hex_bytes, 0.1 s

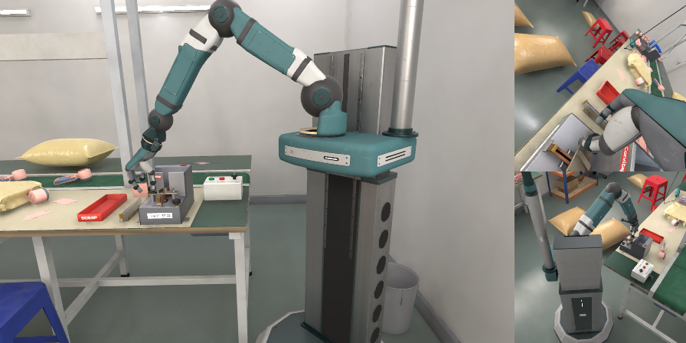R -381 304 992, 17 98 8, -99 17 4, 20, tips 20 19 125, 16 65 125, 6 44 74. Base. Camera 419, -1 25 97, 100 2 0

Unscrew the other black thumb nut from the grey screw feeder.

7EA7FF802800800800E7D800800800800800800800800800800800800
